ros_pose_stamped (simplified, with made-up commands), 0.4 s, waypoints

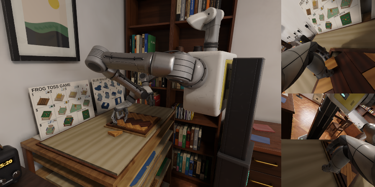R 531 -157 105, -3 2 -100, -86 51 4, 53, tips 13 17 134, 26 86 135, 7 85 135, -11 44 71. L 527 172 56, 2 2 -100, -50 -86 -3, 40, tips 14 -22 134, 26 -78 136, 7 -79 135, -11 -47 60. Base. Camera -177 790 449, 63 -74 -22, -76 -65 1
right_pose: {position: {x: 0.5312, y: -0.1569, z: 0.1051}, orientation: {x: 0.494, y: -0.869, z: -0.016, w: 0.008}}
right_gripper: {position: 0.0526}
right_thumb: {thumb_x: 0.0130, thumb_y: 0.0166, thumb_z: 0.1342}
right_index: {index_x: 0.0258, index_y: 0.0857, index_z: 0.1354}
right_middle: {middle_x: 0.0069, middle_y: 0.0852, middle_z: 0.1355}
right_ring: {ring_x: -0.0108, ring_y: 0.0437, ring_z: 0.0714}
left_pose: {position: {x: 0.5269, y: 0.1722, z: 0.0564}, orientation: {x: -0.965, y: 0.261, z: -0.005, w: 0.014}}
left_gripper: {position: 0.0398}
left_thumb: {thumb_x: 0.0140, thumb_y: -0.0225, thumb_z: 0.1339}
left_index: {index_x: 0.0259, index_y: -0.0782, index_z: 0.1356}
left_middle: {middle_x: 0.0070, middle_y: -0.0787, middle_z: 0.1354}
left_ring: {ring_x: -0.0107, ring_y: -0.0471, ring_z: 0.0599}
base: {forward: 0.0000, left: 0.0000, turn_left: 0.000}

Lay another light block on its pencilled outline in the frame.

right_pose: {position: {x: 0.5313, y: -0.1571, z: 0.1050}, orientation: {x: 0.494, y: -0.869, z: -0.016, w: 0.008}}
right_gripper: {position: 0.0481}
right_thumb: {thumb_x: 0.0134, thumb_y: 0.0184, thumb_z: 0.1343}
right_index: {index_x: 0.0258, index_y: 0.0832, index_z: 0.1354}
right_middle: {middle_x: 0.0069, middle_y: 0.0826, middle_z: 0.1355}
right_ring: {ring_x: -0.0108, ring_y: 0.0427, ring_z: 0.0715}
left_pose: {position: {x: 0.5268, y: 0.1720, z: 0.0560}, orientation: {x: -0.965, y: 0.261, z: -0.005, w: 0.015}}
left_gripper: {position: 0.0428}
left_thumb: {thumb_x: 0.0138, thumb_y: -0.0206, thumb_z: 0.1340}
left_index: {index_x: 0.0258, index_y: -0.0800, index_z: 0.1355}
left_middle: {middle_x: 0.0071, middle_y: -0.0806, middle_z: 0.1352}
left_ring: {ring_x: -0.0107, ring_y: -0.0472, ring_z: 0.0599}
